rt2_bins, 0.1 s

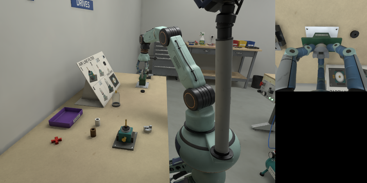R 303 -497 118, 0 -2 -100, 50 87 -1, 34, tips 0 -26 146, 22 12 146, -21 12 147. Base. Camera 176 834 497, 11 -92 -38, -99 -14 4

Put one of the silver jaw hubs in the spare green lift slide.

0 128 129 125 130 128 128 220 128 128 128 128 128 128 128 128 128 128 128 128
